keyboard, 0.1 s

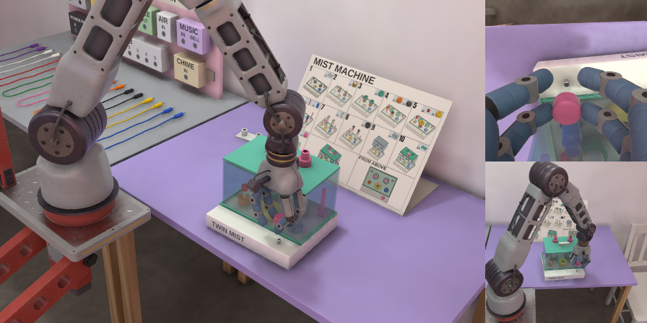R 90 760 989, -1 100 -1, -73 0 68, 21, tips 18 -18 146, 18 18 146, -18 20 147, -18 -19 147. Base. Camera 1634, 1 53 85, 100 -3 0

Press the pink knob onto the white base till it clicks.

> d1 f1
